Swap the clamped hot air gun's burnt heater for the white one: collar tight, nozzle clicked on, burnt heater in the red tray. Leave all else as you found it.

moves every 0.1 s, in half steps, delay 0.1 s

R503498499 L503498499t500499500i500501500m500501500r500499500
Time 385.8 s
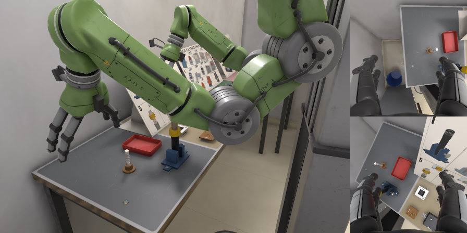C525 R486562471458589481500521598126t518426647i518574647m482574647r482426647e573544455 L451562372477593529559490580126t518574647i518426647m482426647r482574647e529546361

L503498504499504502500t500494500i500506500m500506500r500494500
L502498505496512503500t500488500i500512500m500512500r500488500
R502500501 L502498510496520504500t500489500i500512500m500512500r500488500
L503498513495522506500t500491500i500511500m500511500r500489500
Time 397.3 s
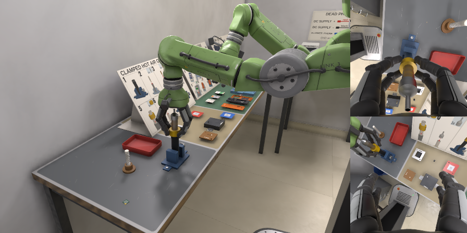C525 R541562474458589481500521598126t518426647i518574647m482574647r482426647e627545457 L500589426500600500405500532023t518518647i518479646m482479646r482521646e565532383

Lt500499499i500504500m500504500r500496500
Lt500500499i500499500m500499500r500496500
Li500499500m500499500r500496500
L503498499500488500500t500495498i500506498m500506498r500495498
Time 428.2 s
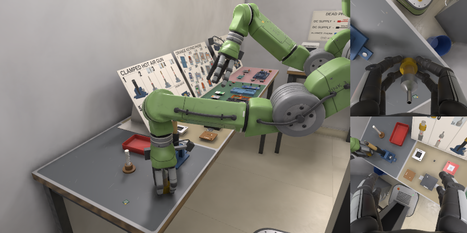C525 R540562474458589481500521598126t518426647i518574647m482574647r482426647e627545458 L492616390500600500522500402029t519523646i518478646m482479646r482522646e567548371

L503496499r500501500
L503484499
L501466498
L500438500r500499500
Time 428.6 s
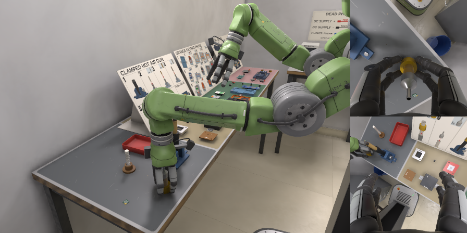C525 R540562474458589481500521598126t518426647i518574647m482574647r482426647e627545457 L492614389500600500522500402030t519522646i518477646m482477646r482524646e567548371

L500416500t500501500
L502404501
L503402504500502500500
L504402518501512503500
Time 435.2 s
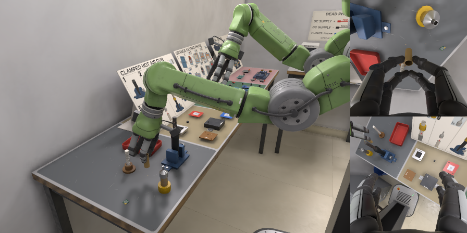C525 R540562474458589481500521598126t518426647i518574647m482574647r482426647e627545457 L474599403471595510469500405013t519514646i518485646m482495647r482507646e566547374

L499544497
L503526499
L502510501
hold
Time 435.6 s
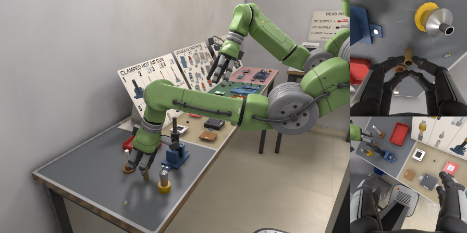C525 R540562474458589481500521598126t518426647i518574647m482574647r482426647e627545457 L473608403470595509469500405013t519514646i518485646m482495647r482507646e566549373

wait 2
Lt500497499i500504499m500505498r500495498
Lt500499500i500501500m500501500r500499500
L503498499t500501500i500499500m500499500r500501500
Lt500502500i500498500m500498500r500502500
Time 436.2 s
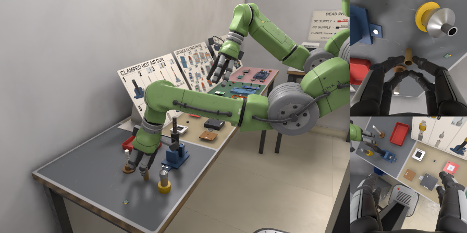C525 R540562474458589481500521598126t518426647i518574647m482574647r482426647e627545457 L473608403470595509469500405014t519514647i518485647m482495647r482507647e566549373

Lt500503499i500498499m500498499r500502499
Lt500503500i500497500m500497500r500503500
Lt500507500i500493500m500489500r500512500
Lt500505500i500495500m500486500
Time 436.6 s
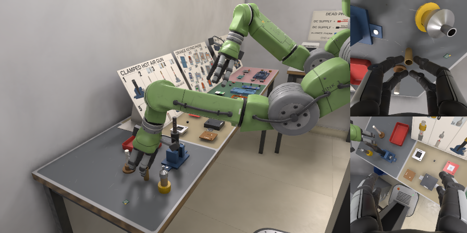C525 R540562474458589481500521598126t518426647i518574647m482574647r482426647e627545457 L473608403470595509469500405020t519518646i518482646m482492647r482510647e566549373

Lt500502500i500498500
Li500501500m500494500
L503490499
L503476499
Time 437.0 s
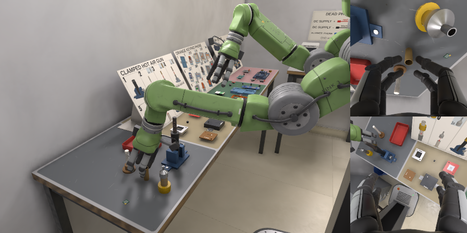C525 R540562474458589481500521598126t518426647i518574647m482574647r482426647e627545457 L473608403470595509469500405027t519521646i518478646m482479647r482520647e566549373

L502448501
L504418502
L511398510499502497500
L520390519498506495500
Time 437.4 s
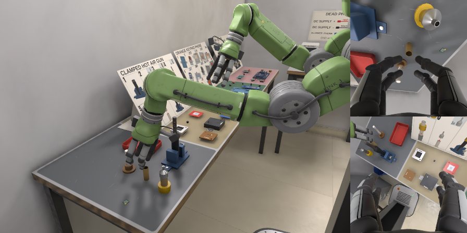C525 R540562474458589481500521598126t518426647i518574647m482574647r482426647e627545457 L474596403470595510469500405026t519521646i518479646m482479647r482521647e566546374

L531394536496510491500
L546408552494516486500
L560428568491520482500
L569448577490524479500
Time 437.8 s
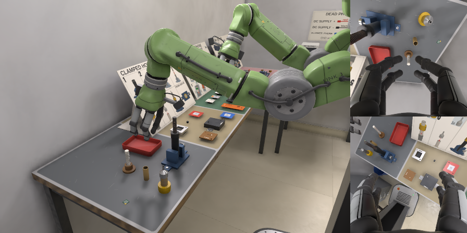C525 R541562474458589481500521598126t518426647i518574647m482574647r482426647e627545457 L480577410475596509463499407026t519521646i518479646m482479647r482521647e564540376

L569466577492524480500
L561480566493520483500
Re500502500 L546502547496516487500e501472521
L527526527497510492500
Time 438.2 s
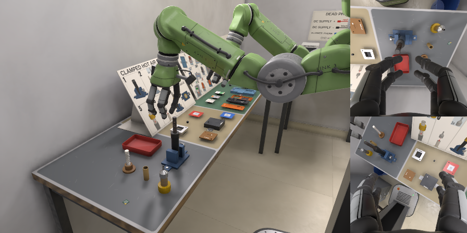C525 R540562474458589481500521598126t518426647i518574647m482574647r482426647e627545457 L493570425488599506449499414026t519521646i518479646m482479647r482521647e563533383

L513542511
L504542500
L501526498
L501512498
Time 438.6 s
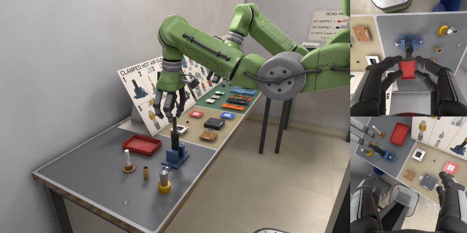C525 R540562474458589481500521598126t518426647i518574647m482574647r482426647e627545458 L497577428492600505445500417026t519521646i518479646m482479647r482521647e564534384

hold
L503498499500500500500
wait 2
Lt500496500i500504500m500506500r500495500
hold
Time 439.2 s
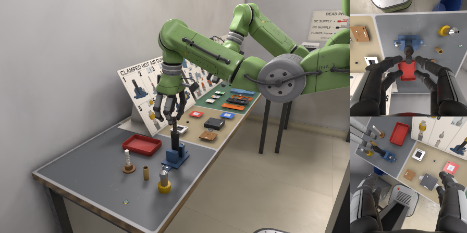C525 R541562474458589481500521598126t518426647i518574647m482574647r482426647e627545457 L497578428492600505445500416026t519521646i518479646m482479647r482521647e564535384

Lt500496500i500504500m500506500r500495500
Lt500496500i500504500m500506500r500495500
Lt500496500i500504500m500506500r500495500
Lt500496500i500504500m500506499r500495499
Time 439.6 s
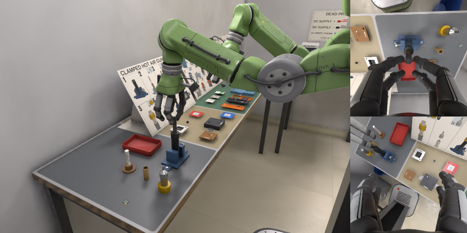C525 R540562474458589481500521598126t518426647i518574647m482574647r482426647e627545458 L497578428492600505445500416015t519515646i518484646m482487647r482515647e564535384

Lt500496500i500504500m500506499r500494499
Lt499500500i500500501m500506500r500495500
Lt500501500
Li500500499m500503500r500496500
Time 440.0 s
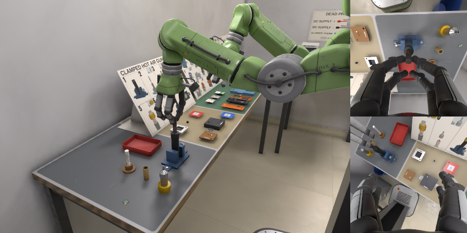C525 R541562474458589481500521598126t518426647i518574647m482574647r482426647e627545458 L497578428492600505445500416012t518514647i518485647m482493647r482509646e564535384

Lt500497499i500505498m500503498r500498499
Lt500493498i500510497m500508496r500493497
L501492498i500510497m500509496r500492496
L501478498t500494498
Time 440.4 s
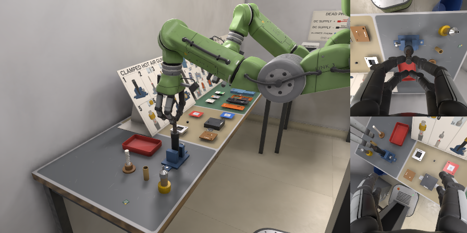C525 R540562474458589481500521598126t518426647i518574647m482574647r482426647e627545458 L497578428492600505445500416010t519513647i518487647m482495646r482507646e564534384

L500464500
L497456501502498501500
L487466507502494505500
L471490517504488513500
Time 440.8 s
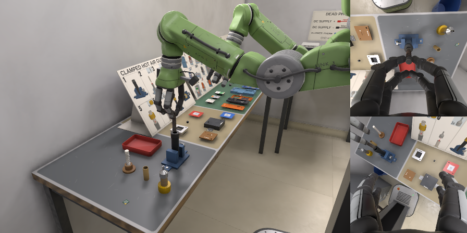C525 R541562474458589481500521598126t518426647i518574647m482574647r482426647e627545457 L496572429492600505445500416010t519513647i518487647m482495646r482507646e563532384

L457514528508482520500
L445534533510476525500
L439542537510474530500
L436544539512474530500
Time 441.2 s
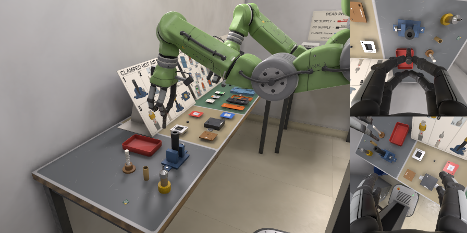C525 R541562474458589481500521598126t518426647i518574647m482574647r482426647e627545458 L487574434479598508456498410010t519513647i518487647m482495646r482507646e561535387

L436544539512474530500
L436544539513474531500
L440544539513474531500
L444544537512476530500
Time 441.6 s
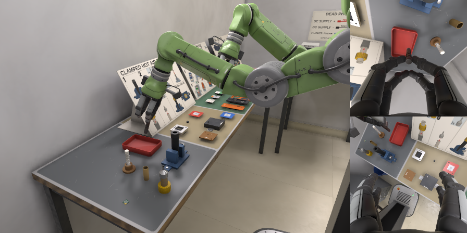C525 R541562474458589481500521598126t518426647i518574647m482574647r482426647e627545457 L471584443456590508477497403010t519513647i518487647m482495646r482507646e559541392

L457542528509482522500
L474538516506490514500
L490528506504496509500
L500514500
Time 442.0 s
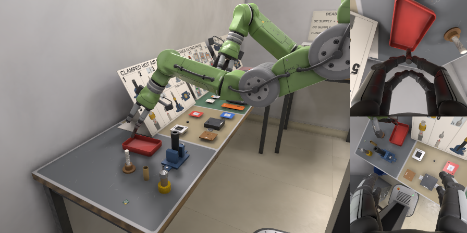C525 R540562474458589481500521598126t518426647i518574647m482574647r482426647e627545457 L462593448444583506488500401010t519513647i518487647m482495646r482507646e557542394

hold
hold
hold
L500508500
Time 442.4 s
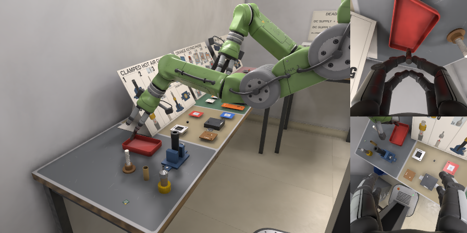C525 R541562474458589481500521598126t518426647i518574647m482574647r482426647e627545457 L462594448443582507488500401010t519513647i518487647m482495646r482507646e558543394

L500518500
L500526500
L502526501
L503524499
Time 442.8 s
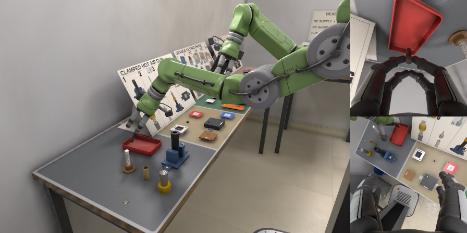C525 R540562474458589481500521598126t518426647i518574647m482574647r482426647e627545457 L462598448443582507488500401010t519513647i518487647m482495646r482507646e557543394

L504518500
L513516497
L520514496
L524514496
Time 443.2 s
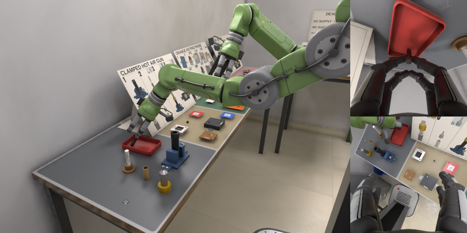C525 R541562474458589481500521598126t518426647i518574647m482574647r482426647e627545457 L463601448443582507488500401010t519513647i518487647m482495646r482507646e558544394

L522516496
L521518495
L520520496
L517522497
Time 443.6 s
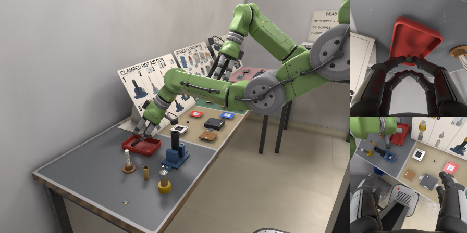C525 R541562474458589481500521598126t518426647i518574647m482574647r482426647e627545457 L467605448443582507488500401009t519513647i518488647m482495646r482507646e561546393

L514520498
L508514497
hold
hold
